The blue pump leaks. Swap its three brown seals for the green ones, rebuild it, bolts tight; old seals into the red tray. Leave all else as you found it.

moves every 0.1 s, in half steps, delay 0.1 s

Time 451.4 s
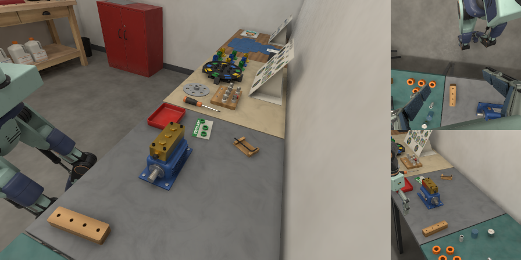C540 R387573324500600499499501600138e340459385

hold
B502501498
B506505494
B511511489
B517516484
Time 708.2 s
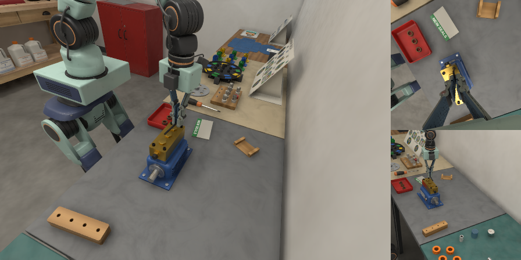C540 R494591370500600502585501448004e441469418

R502506502500488502500
R504504500500470502500
R504500500500478502500
R502492502500490500500
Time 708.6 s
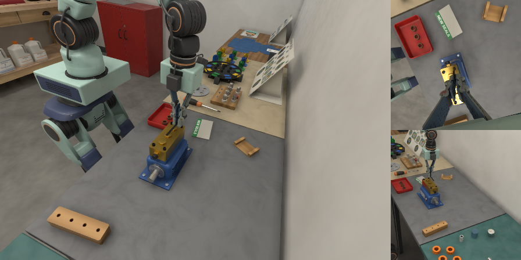C540 R494591370499600502591502459003e442470417

R500478502
R502468500500496500500
R516466499500482500500
R536472499500460500500
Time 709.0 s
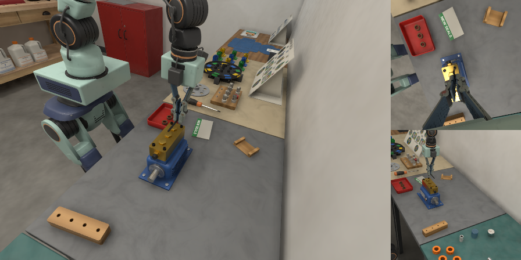C540 R495586370499600502593502464003e440469418

R558484502500432500500
R577496506500408498500
R585502510500396498500
R587502514500394496500
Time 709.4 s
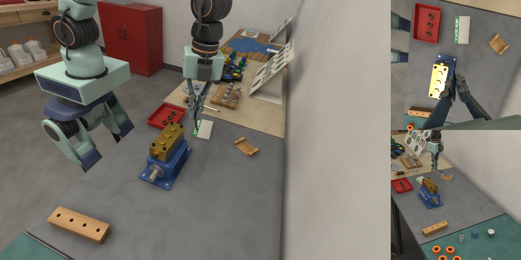C540 R509583371498600501598502519003e445471416

R586502518500394496500
R584506522500392498500
R578516524496394500500
R574526529490396501500
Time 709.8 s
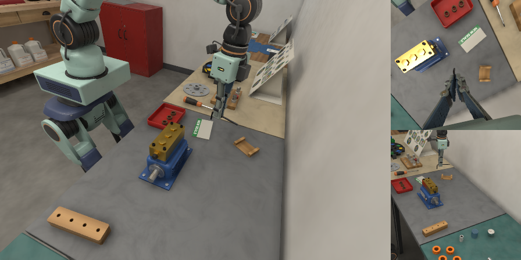C540 R527584375498600499553502585003e454478411

R571532533486398501500
R565536535482398499500
R559540534482396495500
R550540530483396491500
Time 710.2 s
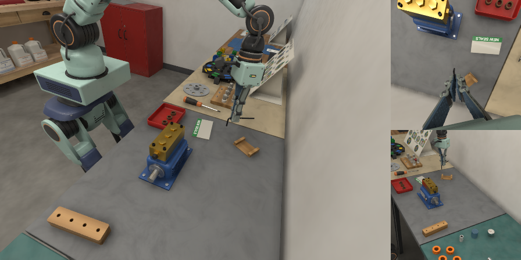C540 R543592383502599487477513597003e463486412

R546540525485396489500
R542542521487396487500
R537542515491398483500
R537542509493396480500
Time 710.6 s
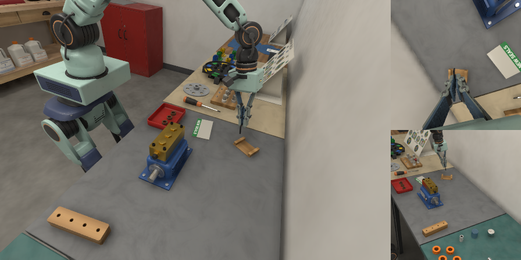C540 R553601388522596485418526550003e463487410

R538542501497396480500
R540542495501394480500
R539542489505402482500
R539540483507412481500
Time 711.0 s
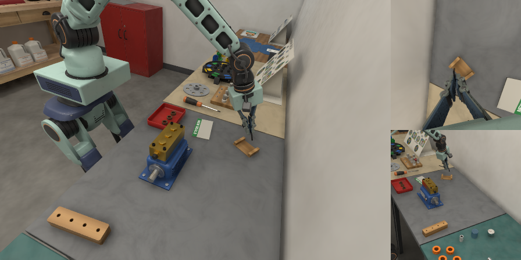C540 R561610389538592507410539478003e461495389

R529538484507436485500
R517532487505462492500
R506520496502484496500
R502508500
